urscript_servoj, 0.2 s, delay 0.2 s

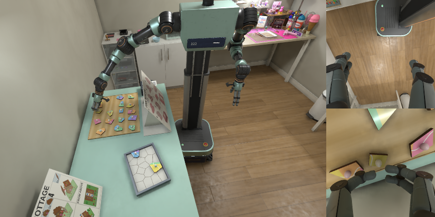R joints -28 62 51 70 -31 -26, 214 -806 41, 15 -37 -92, 98 -6 18, 17, tips 0 -18 130, 12 17 131, -12 16 130. L joints -47 7 135 6 -88 1, 172 242 85, 0 -3 -100, -100 7 0, 126, tips 0 75 145, 12 -74 147, -12 -74 147. Torso joints 869. Base. Camera 1157 -221 930, -72 -5 -69, -2 100 -5
servoj([-0.4872, 1.0890, 0.8951, 1.2169, -0.5407, -0.4456]) # right
rq_move(221) # right
set_thumb([0.000, -0.018, 0.130]) # right
set_index([0.012, 0.017, 0.131]) # right
set_middle([-0.012, 0.016, 0.130]) # right
servoj([-0.8125, 0.1154, 2.3576, 0.1127, -1.5432, 0.0134]) # left
rq_move(0) # left
set_thumb([0.000, 0.075, 0.145]) # left
set_index([0.012, -0.074, 0.147]) # left
set_middle([-0.012, -0.074, 0.147]) # left
set_torso([0.869])
set_base([0.000, 0.000, 0.0000])

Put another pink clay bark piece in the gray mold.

servoj([-0.3494, 1.0049, 0.7721, 1.1752, -0.5491, -0.5632]) # right
rq_move(242) # right
set_thumb([0.000, -0.013, 0.130]) # right
set_index([0.012, 0.009, 0.131]) # right
set_middle([-0.012, 0.009, 0.130]) # right
servoj([-0.8131, 0.1167, 2.3577, 0.1136, -1.5422, 0.0143]) # left
set_base([0.000, 0.000, -0.0001])
